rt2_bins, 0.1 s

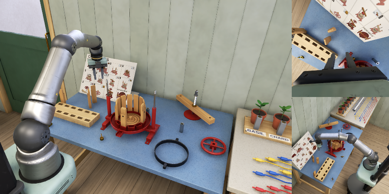R 677 159 235, 0 0 -100, 68 -74 0, 34. Base. Camera -348 -600 832, 79 33 -51, 40 -92 2

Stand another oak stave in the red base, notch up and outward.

0 122 144 117 129 128 130 176 128 128 128
